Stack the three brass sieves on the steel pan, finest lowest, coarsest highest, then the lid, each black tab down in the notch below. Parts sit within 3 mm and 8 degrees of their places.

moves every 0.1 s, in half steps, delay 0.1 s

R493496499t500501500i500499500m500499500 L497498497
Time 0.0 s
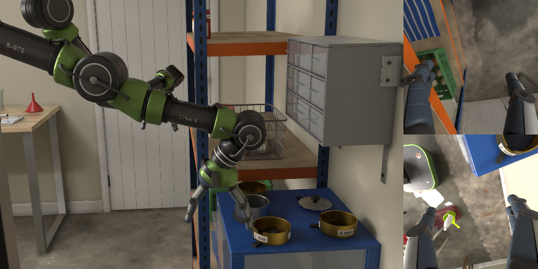C516 R511627487500600500598500480126t500425646i512574647m488574647e447541487 L452628717500600500402500520126t500575645i512426647m488426647e417578645

R496496502503502497500t500503501i500498501m500498501
R502496507507508495500t500514504i500490503m500490503
R509496511512514492500t500505502i500496501m500496501
R517496517518520489500t500514504i500489503m500489503
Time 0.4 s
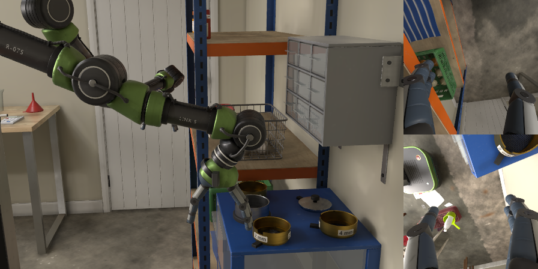C516 R512627488501600502598499478119t500433648i512568648m488568648e446542487 L452628717500600500402500520126t500575645i512426647m488426647e417578645

R523496522522524487500t500499499i500501499m500501499
R529496527526528485500t500509501i500494501m500494501
R534496531528532482500t500495498i500503499m500503499
R538496535531534479500t500506501i500495501m500495501
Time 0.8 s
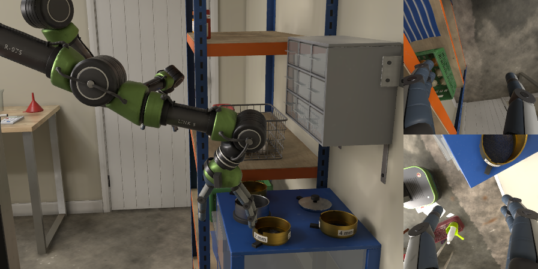C516 R516627492509599512594496466108t500439649i512564649m488564649e446543485 L452628717500600500402500520126t500575645i512426647m488426647e417578645

R539496538534536479500t500490496i500507497m500507497
R542494541534538479500t500491497
R540494539534538479500
R541496538534538479500i500503499m500503499
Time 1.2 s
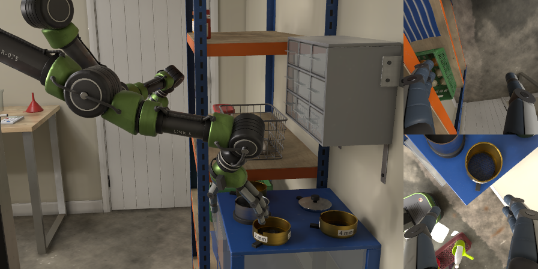C516 R524627498523594525585493447121t500431646i512569647m488569647e443548483 L452628717500600500402500520126t500575645i512426647m488426647e417578645

R540496536534536479500
R538498535534536479500
R534498534530534481500
R529498530528530482500
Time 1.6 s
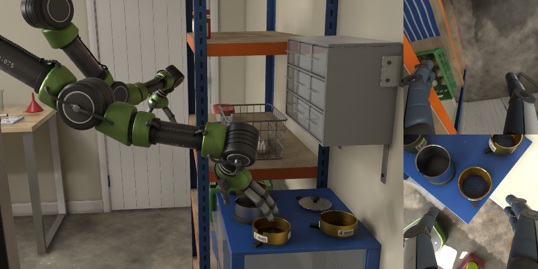C516 R531626504539585535572495431124t500429646i512571646m488571646e439554482 L452628717500600500402500520126t500575645i512426647m488426647e417578645

R523496525524526484500
R519496518520522486500
R511498512513516490500
R505498507
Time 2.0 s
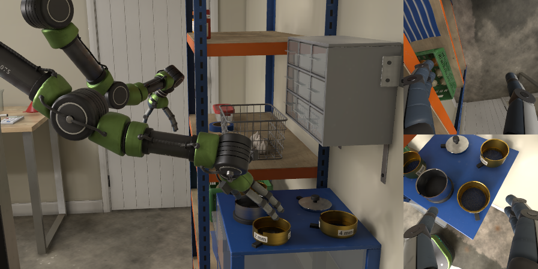C516 R536626509551577538561499421125t500429646i512571646m488571646e435560482 L452628717500600500402500520126t500575645i512426647m488426647e417578645

hold
hold
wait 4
R493496499
hold
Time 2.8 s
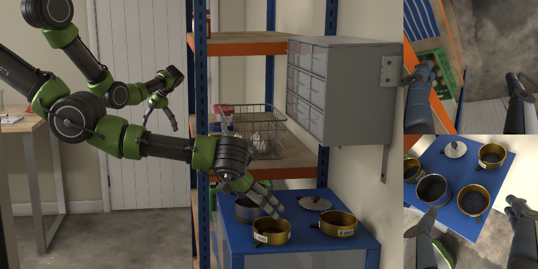C516 R536626509553576539559500419125t500429646i512571646m488571646e434562482 L452628717500600500402500520126t500575645i512426647m488426647e417578645

hold
hold
hold
hold
R494498495 B501500501
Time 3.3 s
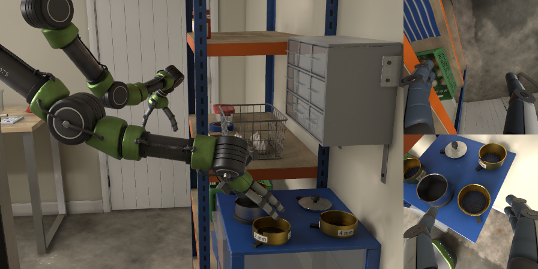C516 R536626509553576539559500419125t500429646i512571646m488571646e433563483 L452628717500600500402500520126t500575645i512426647m488426647e417578645

R489498488 B502501503
R484498479500502500500 B503502506
R479498472500504500500 B505502508
R476498464500506500500 B507503510
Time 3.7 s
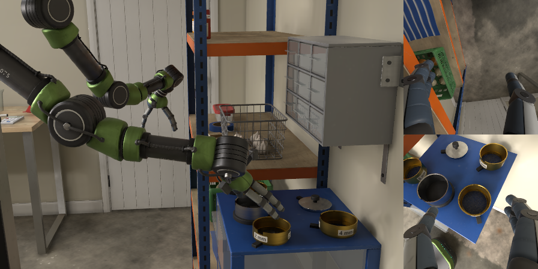C516 R536626510552576539560500420125t500429646i512571646m488571646e433564483 L451628718500600500402500519126t500575645i512426647m488426647e417578645

R468498454500506500500 B508503512
R464498446501508498500 B509504514
R458498441501508498500 B510504516
R452498433500510500500 B511505518
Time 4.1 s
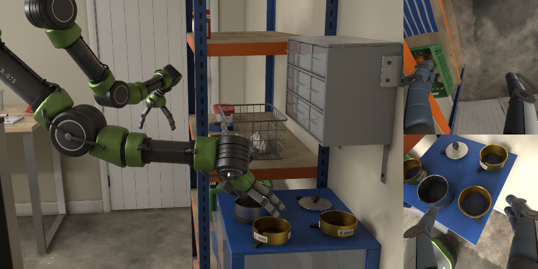C516 R537626511553575539560500420125t500429646i512571646m488571646e433570484 L449628722500600500401500515126t500575645i512426647m488426647e417578648

R449498428500510500500 B512505520
R444498421500512500500 B513506521
R442500417500512500500 B514506522
R439500414500512500500 B514507523
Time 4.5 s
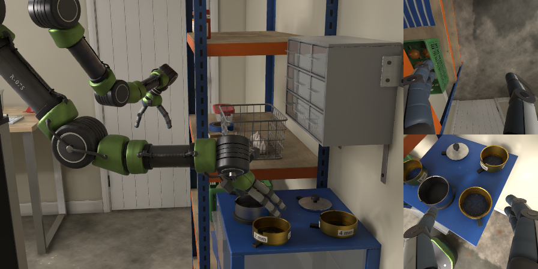C516 R537626511553575539560500420125t500429646i512571646m488571646e433577486 L444628729500600500400500509126t500575645i512426647m488426647e417578653

R437500410500512500500 B514507524
R434498407500512500500 B515507524
R433498406500514500500 B515506525
R434498405500514500500 B516507525
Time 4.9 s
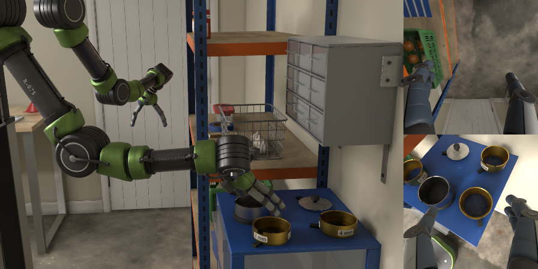C516 R537626512553575539560500420124t500429646i512571646m488571646e433584490 L438628737500600500400500502126t500575645i512426647m488426647e416578659

R434500405500514500500 B515507525
R436498406500512500500 B515507524
R437500410500512500500 B514506524
R439498411500512500500 B514506523
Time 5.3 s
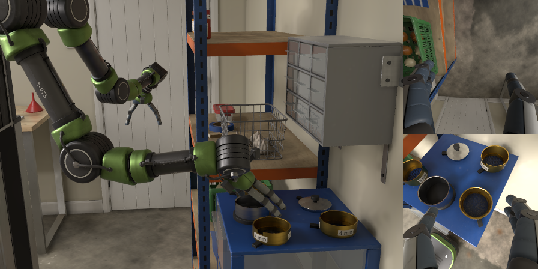C516 R538626512553575539560500420124t500429646i512571646m488571646e434589493 L431628744500600500400500495126t500575645i512426647m488426647e415578665

R441500415500512500500 B514506522
R444500418500512500500 B513506520
R448500422500510500500 B512505519
R453500429500510500500 B511505517
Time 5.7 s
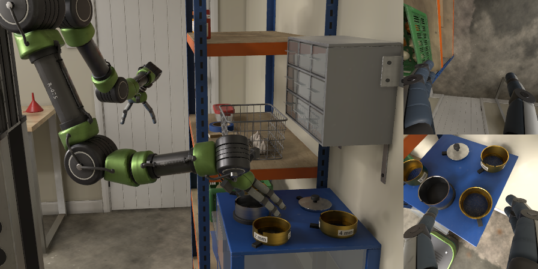C516 R537626511553575539560500420124t500429646i512571646m488571646e436592498 L424628750500600500401500489126t500575645i512426647m488426647e413578670

R455498436500508500500 B510504516
R461498444500508500500 B508504514
R466500450500508500500 B507503512
R471500457 B506503509
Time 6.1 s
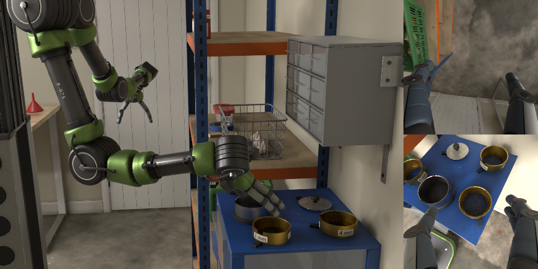C516 R537626511553575539560500420124t500429646i512571646m488571646e437594501 L419628754500600500401500484126t500575645i512426647m488426647e412578674

R477500465 B505502507
R484500476500504500500 B503501505
R490500484
hold
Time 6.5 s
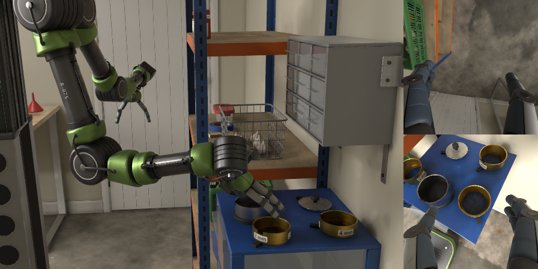C516 R536626510553575539560500420124t500429646i512571646m488571646e437594503 L417628756500600500402500483126t500575645i512426647m488426647e411578675

R495498493
hold
hold
L500498500
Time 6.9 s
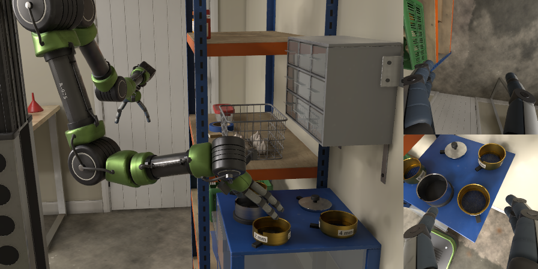C516 R536626509553575539559500419124t500429646i512571646m488571646e436594503 L417628755500600500402500483126t500575645i512426647m488426647e411578675

hold
hold
hold
R500500500499506504500
R502502501498512509500
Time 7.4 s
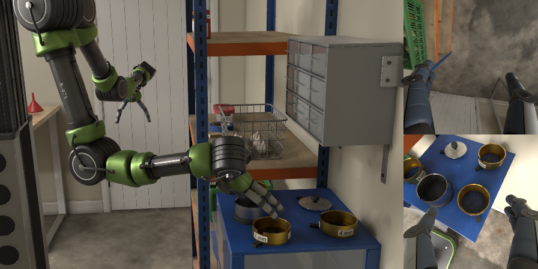C516 R536626509553575538559500419124t500429646i512571646m488571646e436594503 L417628756500600500402500483126t500575645i512426647m488426647e411578676

R506504505497522516500
R508506506495528522500
R511506509494536526500
R512506510491538529500
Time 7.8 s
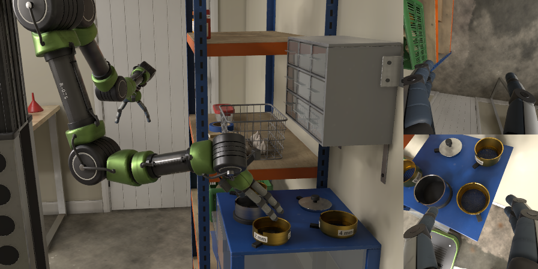C516 R537626510551580533551502414124t500429646i512571646m488571646e436594504 L417628755500600500402500483126t500575645i512426647m488426647e411578676

R514508512493542530500
R515508513491542532500
R517510514491542532500
R517510514491542532500
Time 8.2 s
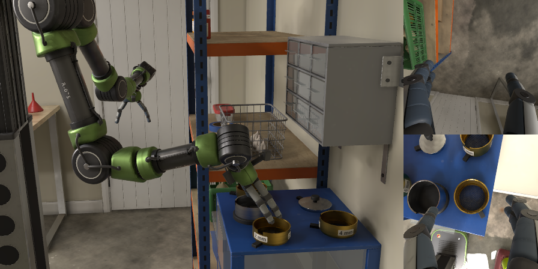C516 R539628511543588519532505405124t500429646i512571646m488571646e438594505 L417628756500600500402500483126t500575645i512426647m488426647e411578676

R518512516491542532500
R520516514491542529500
R520522514492540528500
R521530512492536525500
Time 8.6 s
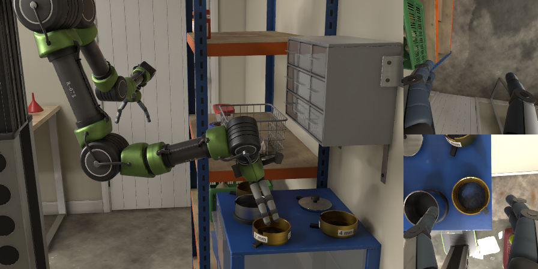C516 R541630514529595506509504400125t500429646i512571646m488571646e443593507 L417628756500600500402500483126t500575645i512426647m488426647e411578676

R518542507494526519500
R513554503497518513500t500503500i500495500m500495500
R511560499t500504500
R510562498t500504500i500495500m500495500
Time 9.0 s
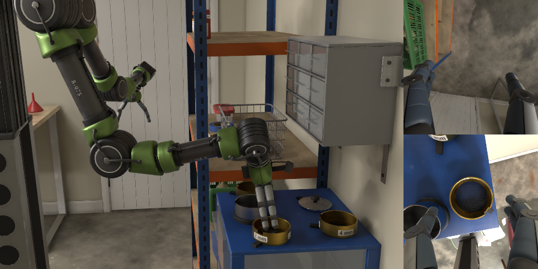C516 R544636515518598499492500400123t500430646i512569647m488569647e447591508 L417628756500600500402500483126t500575645i512426647m488426647e411578676

R508554496t500504500i500495500m500495500
R505544497t500504500i500495500m500495500
R503528497t500504500i500495500m500495500
Rt500504500i500495500m500495500
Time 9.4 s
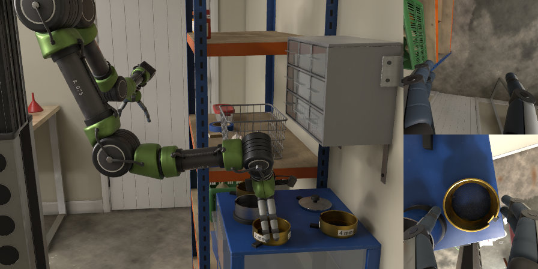C516 R546645515517599498490500400110t500435646i512562647m488562647e449591508 L417628755500600500402500483126t500575645i512426647m488426647e411578676

Rt500503499i500495500m500495500
Rt500503499i500495500m500495500
R498500499t500504500i500495500m500495500
Rt500505500i500495500m500495500
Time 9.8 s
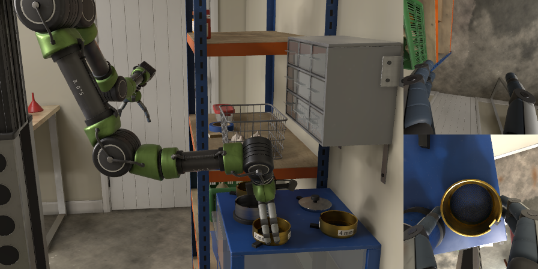C516 R546647515517598498490500400100t500440645i512556647m488556647e449591508 L417628756500600500402500483126t500575645i512426647m488426647e411578676

Rt500505500i500495500m500495500
Rt500502500i500498500m500498500
Rt500507501i500495501m500495501
Rt500512501i500491501m500491501
Rt500514501i500490501m500490501
R500500497t500514501i500488500m500489500
hold
Rm500489500
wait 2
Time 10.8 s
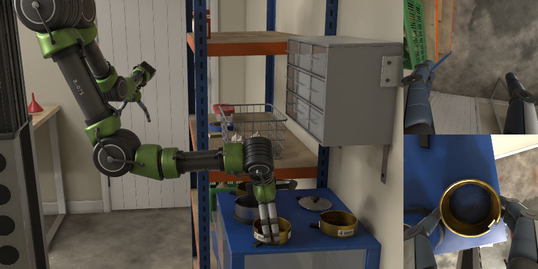C516 R546647515517598498490500400092t500444645i512553647m488553647e449591508 L417628756500600500402500483126t500575645i512426647m488426647e411578676

R500482497500502500500
R498464499500504500500
R499442504500514500500
R495428512500524500500
R493420523500534500500
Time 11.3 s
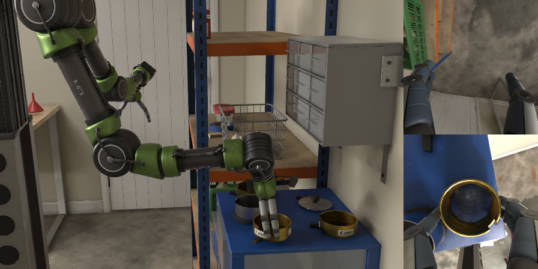C516 R547643515517598498488500401092t500444645i512553647m488553647e449591508 L418628755500600500402500483126t500575645i512426647m488426647e411578676

R490422536500542500500
R485434555500548500500
R478450573501552498500
R472468589501554498500
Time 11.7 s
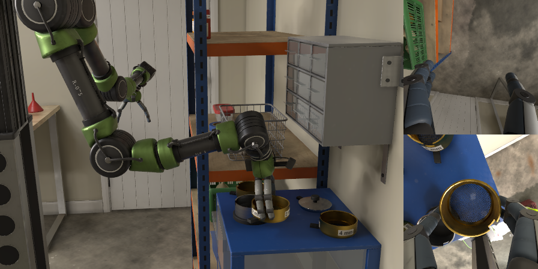C516 R546632520516598494468499405092t500444645i512553647m488553647e446592510 L417628755500600500402500483126t500575645i512426647m488426647e411578676

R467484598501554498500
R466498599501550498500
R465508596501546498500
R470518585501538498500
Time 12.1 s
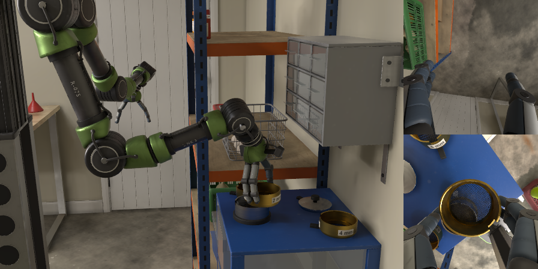C516 R541628534514598489443499418092t500444645i512553647m488553647e440594515 L417628756500600500402500483126t500575645i512426647m488426647e411578676

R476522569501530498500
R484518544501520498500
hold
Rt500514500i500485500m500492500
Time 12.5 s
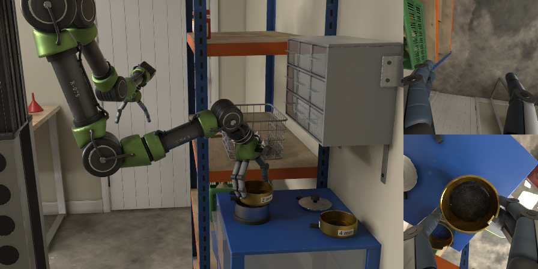C516 R538631546513598487429500430090t500445646i512554646m488548647e437594518 L417628756500600500402500483126t500575645i512426647m488426647e411578676

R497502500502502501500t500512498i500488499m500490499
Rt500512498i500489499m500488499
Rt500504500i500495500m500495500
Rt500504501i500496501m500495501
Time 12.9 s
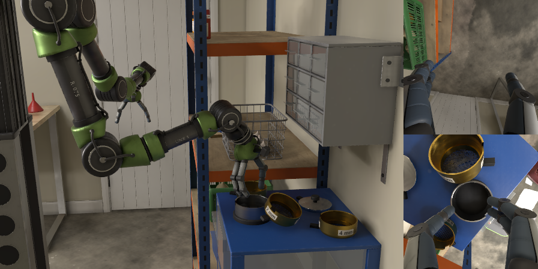C516 R537632547512598487427500431055t500463645i512536646m488536646e436595518 L417628755500600500402500483126t500575645i512426647m488426647e411578675

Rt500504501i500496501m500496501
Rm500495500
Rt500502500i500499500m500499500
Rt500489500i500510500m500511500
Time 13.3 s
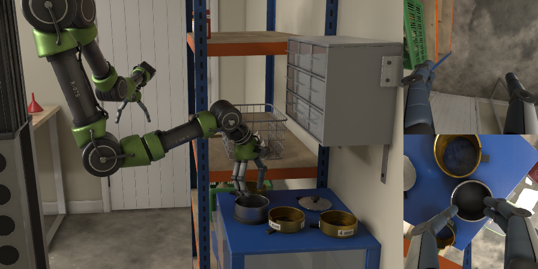C516 R537632547512598487427500431045t500469646i512531647m488530647e436595518 L417628756500600500402500483126t500575645i512426647m488426647e411578676

Rt500480500i500519500m500520500
Rt500474500i500526500m500526500
Rt500473500i500525500m500527500
Rt500478500i500522500m500519500
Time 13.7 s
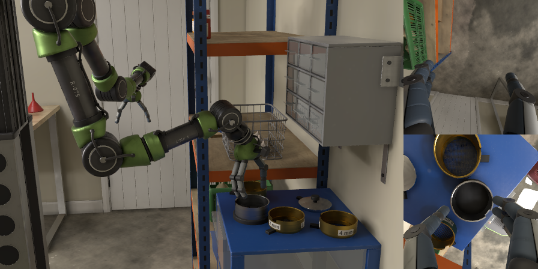C516 R537632547512598488427500431088t500447646i512552647m488552647e436595518 L417628756500600500402500483126t500575645i512426647m488426647e411578676

Rt500486499i500514499m500514499
hold
hold
hold
R505500491498494496500i500501500
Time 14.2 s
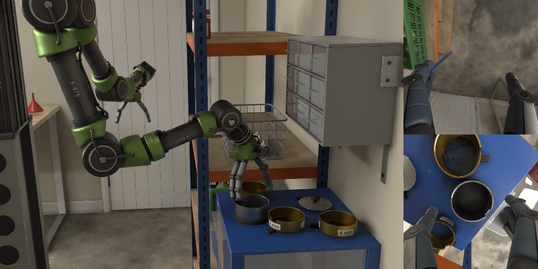C516 R537632547512598488427500431124t500429645i512569647m488570647e436595518 L417628756500600500402500483126t500575645i512426647m488426647e411578676

R512504486495488493500
R521506478493480489500
R527510471492472485500
R534510466490466481500
